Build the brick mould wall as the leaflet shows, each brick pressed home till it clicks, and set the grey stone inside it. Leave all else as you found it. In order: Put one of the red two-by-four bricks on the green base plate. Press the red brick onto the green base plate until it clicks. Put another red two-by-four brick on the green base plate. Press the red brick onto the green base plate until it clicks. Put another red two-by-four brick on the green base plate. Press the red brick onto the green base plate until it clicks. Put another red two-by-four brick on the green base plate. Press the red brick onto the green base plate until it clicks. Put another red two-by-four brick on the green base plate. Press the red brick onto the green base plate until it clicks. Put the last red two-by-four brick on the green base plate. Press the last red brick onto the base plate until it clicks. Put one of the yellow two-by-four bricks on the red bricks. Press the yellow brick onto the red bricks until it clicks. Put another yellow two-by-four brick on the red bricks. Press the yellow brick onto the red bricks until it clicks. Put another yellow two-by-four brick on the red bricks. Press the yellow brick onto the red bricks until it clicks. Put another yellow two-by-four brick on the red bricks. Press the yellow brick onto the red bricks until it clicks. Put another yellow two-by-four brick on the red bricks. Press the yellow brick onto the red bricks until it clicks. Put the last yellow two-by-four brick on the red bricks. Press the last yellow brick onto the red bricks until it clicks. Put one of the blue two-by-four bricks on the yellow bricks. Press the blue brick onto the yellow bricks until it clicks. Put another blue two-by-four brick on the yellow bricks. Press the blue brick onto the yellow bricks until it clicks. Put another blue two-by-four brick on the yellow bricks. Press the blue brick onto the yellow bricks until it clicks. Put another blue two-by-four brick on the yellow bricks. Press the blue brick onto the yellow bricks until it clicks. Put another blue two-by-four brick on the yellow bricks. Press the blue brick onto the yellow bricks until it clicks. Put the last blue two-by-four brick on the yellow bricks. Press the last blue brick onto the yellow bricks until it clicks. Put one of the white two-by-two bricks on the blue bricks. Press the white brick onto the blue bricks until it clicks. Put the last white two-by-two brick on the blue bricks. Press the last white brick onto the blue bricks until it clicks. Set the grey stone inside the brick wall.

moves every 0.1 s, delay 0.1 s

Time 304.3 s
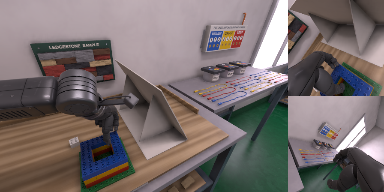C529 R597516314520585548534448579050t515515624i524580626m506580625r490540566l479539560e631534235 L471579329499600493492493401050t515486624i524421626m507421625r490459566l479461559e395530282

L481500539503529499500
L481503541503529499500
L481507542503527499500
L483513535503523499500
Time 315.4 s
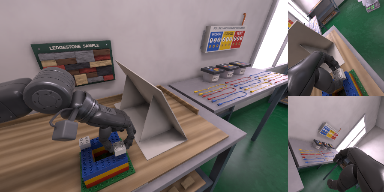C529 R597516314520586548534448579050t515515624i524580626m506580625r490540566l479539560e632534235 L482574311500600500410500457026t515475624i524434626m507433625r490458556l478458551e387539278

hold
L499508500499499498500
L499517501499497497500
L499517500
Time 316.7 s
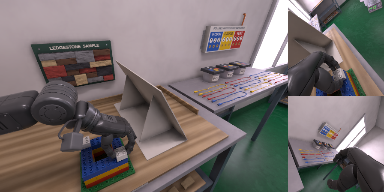C529 R597516314520585548534448579050t515515624i524580626m506580625r490540566l479539560e631534235 L483581312502600499411502455027t515476625i524434626m507433625r490458556l478458551e386543278

L499497499t500501500i500498500m500498500
L499491499t500501500i500498500m500497500
L499486499t500502500i500497500m500497500e502491499
L498483498499501504500t500508500i500490500m500492500r500500503l500501502
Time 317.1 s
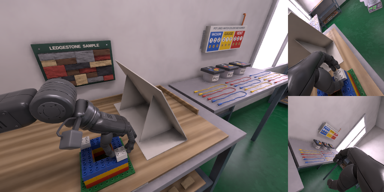C529 R597516314520585548534448579050t515515624i524580626m506580625r490540566l479539560e632534235 L482579312502600499411502455032t515478625i524431626m507431625r490458556l478458551e386542278

L495484496497502508500t500508500i500489500m500491500r500501504l501503503
L485489492497503509500i500492499r500502508l501502505
L476498488498502506500l500501503
L480509490499501503500l500500502
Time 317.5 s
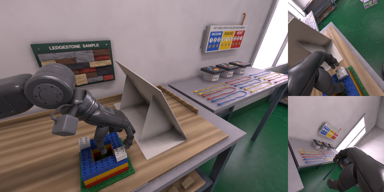C529 R597516314520586548534448579050t515515624i524580626m506580625r490540566l479539560e631534235 L478574310493600496410492457049t515485625i524421626m507421625r490460562l479461556e387537278

L490517495r500500502l500500502
L498523499r500500502
L500524499l501500502
L498522499m499499502l501500502
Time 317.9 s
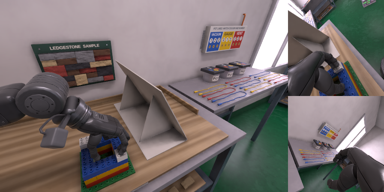C529 R597516314520585548534448579050t515515624i524580626m506580625r490540566l479539560e631534236 L475579309493600497410493458048t515486625i524423625m507423623r490460566l478461558e384541276

Lm499496503
Li500494502
Lm500495504
Li501493502m500494504
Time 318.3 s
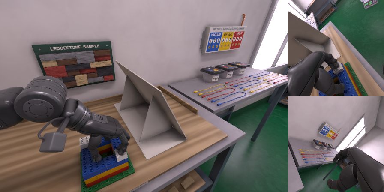C529 R597516314520585548534448578050t515515624i524580626m506580625r490540566l479539560e631535236 L476579310496600499410496457047t515486625i523425624m506424623r490460566l479461560e383542275

L496509499i501492502m500493504e504494504
L496490499i501491502m500492505
L497477500i501492501m500493504
L499471500
L500478499i500503500m500503499
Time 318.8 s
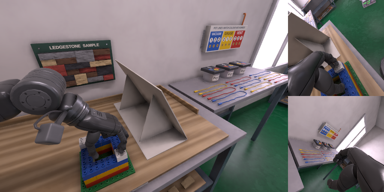C529 R597516314520586548534448579050t515515624i524580626m506580625r490540566l479539560e632534235 L475575308493600496410492458055t515486625i524417626m506416628r490460566l479461560e384539274

L500489498i500505499m500504498
Lm500504498
hold
hold
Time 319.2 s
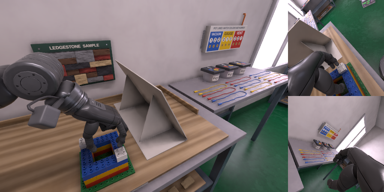C529 R597516314520585548534448579050t515515624i524580626m506580625r490540566l479539560e631534235 L475569308491600496410490458051t515486625i524420625m506420626r490460566l479461560e385536275

hold
hold
Lt500502500i499496501m500505498
Lt500510501i496487502m499521487
Lt500519500i495482501m499533468
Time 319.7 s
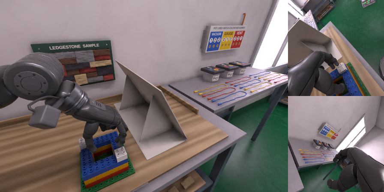C529 R597516314520585548534448579050t515515624i524580626m506580625r490540566l479539560e631534235 L475569308491600496410490458051t515487625i524418626m506424624r490460566l479461560e385536275

Lt500522498i493480497m500528459
Lt500516498m501515467
Lt500509498i496493497m501503481
Lm501501491
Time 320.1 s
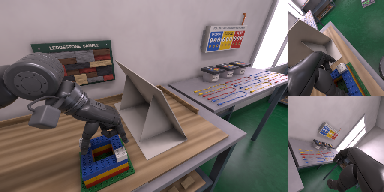C529 R597516314520585548534448579050t515515624i524580626m506580625r490540566l479539560e631534235 L475569308491600496410490458068t515511623i516399625m506457581r490460566l479461560e385536275

Lm500500496
Li500496499m500500498
hold
hold
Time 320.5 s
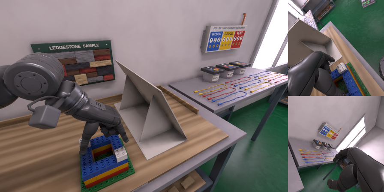C529 R597516314520585548534448579050t515515624i524580626m506580625r490540566l479539560e632534235 L475569308491600495410490458071t515512623i515396624m506457574r490460566l479461560e385536275

hold
hold
L492500509500494500500t500490501i500504501
L483501520501488500500t500484502i500510502
L475503531501481499500t500484501i500512501
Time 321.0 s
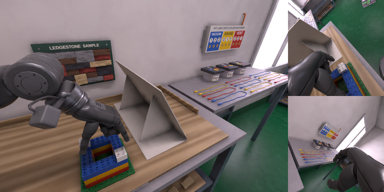C529 R597516314520585548534448579050t515515624i524580626m506580625r490540566l479539560e631534235 L474570309491600495411490456069t515510623i515396624m506456574r490460566l479461560e385536275

L471504535501477499500t500487500i500513500e492502491
L471504536501474499500t500496500i500511500e494499492
L472502535501472499500t500495500i500505500
L474502533501472499500t500498500
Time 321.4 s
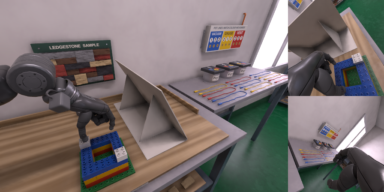C529 R597516314520585548534448579050t515515624i524580626m506580625r490540566l479539560e632534235 L464571323494600494428492431043t515493624i515412625m506456574r490460566l479461560e382537271

L474502532502472500500t500493500i500504500m500500499r500500499l500500499
L475503530502471500500t500499500i500502500m501500500r501500500l501500500
L475503530502470500500t500497500i500504500m501500500l501500500
L476503530502471500500t500501500i500501500m500500501l500500501e506494505
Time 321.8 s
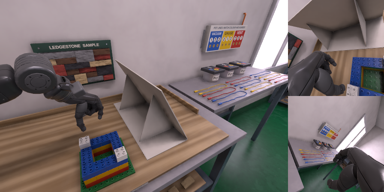C529 R597516314520585548534448579050t515515624i524580626m506580625r490540566l479539560e632534235 L453572336498600494461493408037t515488624i515416625m506456574r490460566l479461559e382537271

L476503529502471500500t500501500
L477502529502471500500r499500500
L477503529501471501500
L477502530502471501500
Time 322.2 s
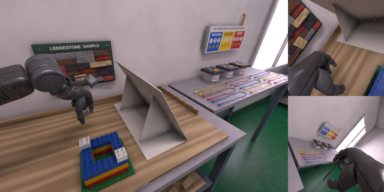C529 R597516314520585548534448579050t515515624i524580626m506580625r490540566l479539560e632534235 L444575349501600495501495400037t515489624i515417625m506456575r491460566l479461560e385536274

L476502530502470501500
L475503530502471501500e520495517
L475503531501471501500e523495518
L474503532501472501500e526499521
